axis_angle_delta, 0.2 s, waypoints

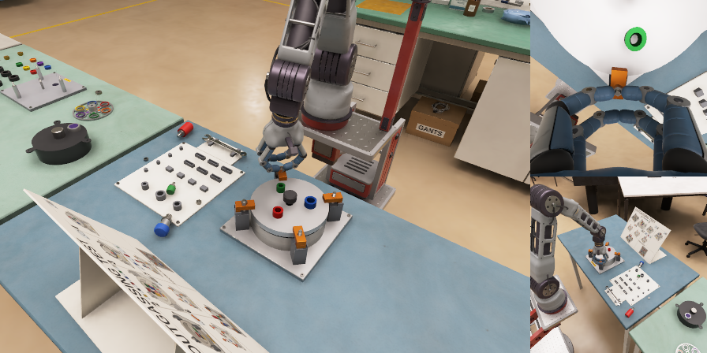R 662 75 89, -9 -11 -99, 79 -61 0, 8, tips 19 -12 130, 18 12 130, -18 7 130, -18 -5 130. Base. Camera 1277 475 665, -62 -45 -64, -60 80 2

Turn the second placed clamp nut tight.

position: -0.5 0.9 0.0; rotation: 0.00 0.00 -1.00 29.0; gripper: 0.0; thumb: 0.0 0.7 -0.3; index: 0.0 -1.2 -0.7; middle: 0.0 -1.1 -0.7; ring: 0.0 1.1 -0.8
base: 0.0 0.0 0.0
